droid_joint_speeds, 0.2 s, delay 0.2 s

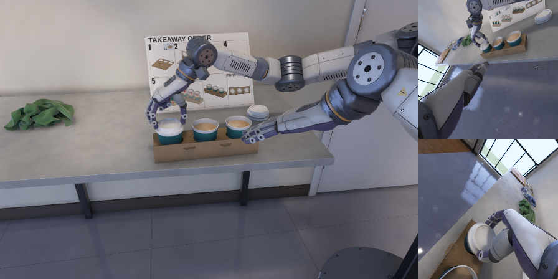R joints 65 23 -41 66 43 -74 12, 745 -199 872, 0 0 -100, 98 21 1, 64, tips 15 6 124, 24 85 125, 6 85 125, -10 42 56, -22 42 51. L joints 89 53 -77 126 77 -69 34, 465 107 953, 0 0 -100, -75 66 0, 31, tips 56 -104 75, 27 -144 96, 5 -156 100, -18 -144 98, -40 -123 85. Torso joints 585. Base. Camera 640 563 1279, -2 -85 -52, -100 2 0

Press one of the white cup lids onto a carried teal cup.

[0.04, -0.01, 0.01, -0.03, 0.01, -0.03, -0.02, 0.48, 0.000, 0.000, 0.000, 0.000, 0.000, 0.000, 0.000, 0.000, 0.000, 0.000, 0.000, 0.000, 0.000, 0.000, 0.000, 0.00, -0.01, 0.00, -0.01, 0.00, 0.00, 0.00, 0.68, 0.000, 0.000, 0.000, 0.000, 0.000, 0.000, 0.000, 0.000, 0.000, 0.000, 0.000, 0.000, 0.000, 0.000, 0.000, 0.001, 0.000, 0.000, 0.00]
